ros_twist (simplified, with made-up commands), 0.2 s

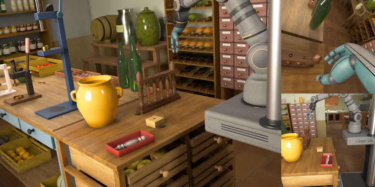R 538 -93 255, -15 18 -97, 82 -53 -23, 39, tips 12 13 104, 18 65 106, 4 65 105. Base. Camera -444 978 506, 73 -62 -30, -66 -74 -10

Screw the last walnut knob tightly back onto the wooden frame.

twist: {linear: {x: -0.096, y: 0.034, z: 0.063}, angular: {x: -0.18, y: -0.36, z: 1.12}}
gripper: {position: 0.039}
thumb: {thumb_x: 0.000, thumb_y: 0.000, thumb_z: 0.000}
index: {index_x: 0.000, index_y: 0.000, index_z: 0.000}
middle: {middle_x: 0.000, middle_y: 0.000, middle_z: 0.000}
cmd_vel: {linear: {x: 0.000, y: 0.000}, angular: {z: 0.00}}
